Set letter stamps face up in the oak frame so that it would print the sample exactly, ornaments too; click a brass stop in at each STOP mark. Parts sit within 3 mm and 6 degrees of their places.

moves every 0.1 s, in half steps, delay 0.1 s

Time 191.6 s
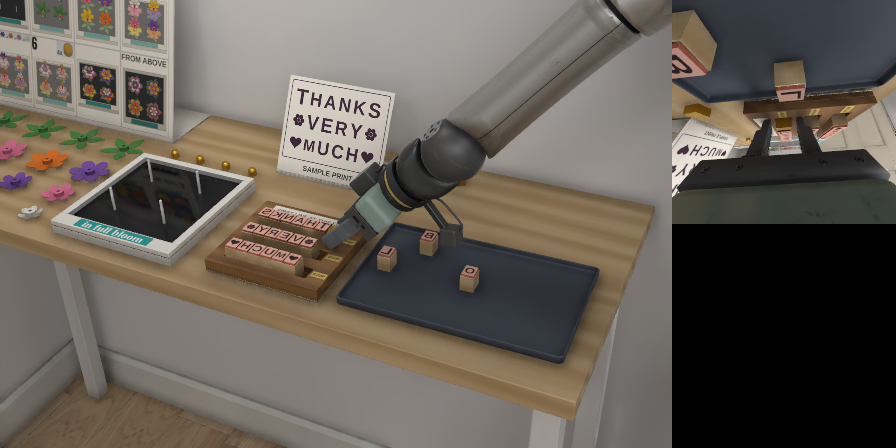C533 R493675500437571533454500411035e595573463

hold
hold
R504488499
R506472498500500500509
R512450498497504499500
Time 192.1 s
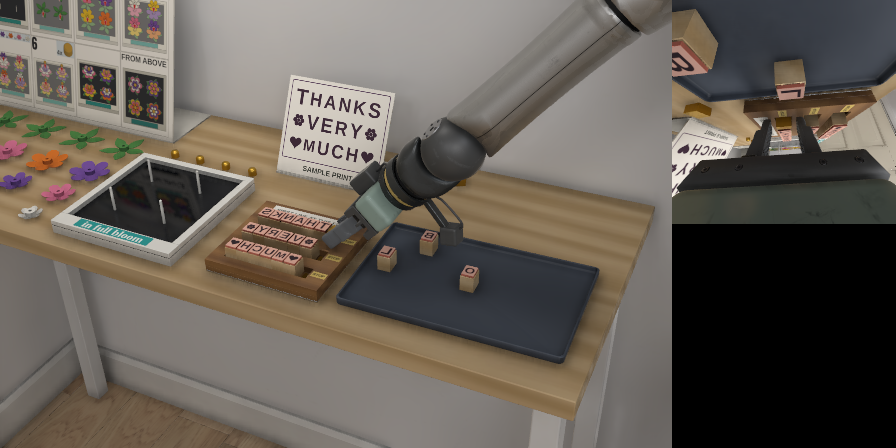C533 R493674500437571533454500411035e594571462

R516442496494510496500
R514460499492516495500
R510488505491520493500
R508502510491522493500
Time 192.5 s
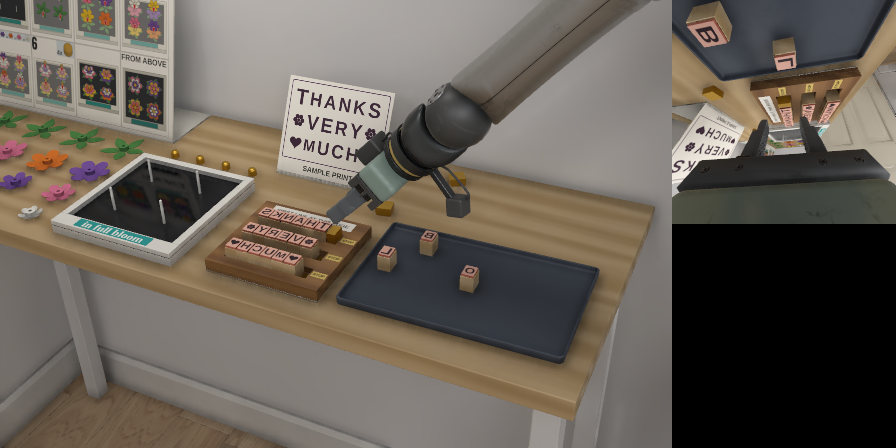C533 R496664499440573534449499414044e590559449

R505500507491522493500
R507500508491520493500
R507498506492520495500
R513502510488526492500e429514433
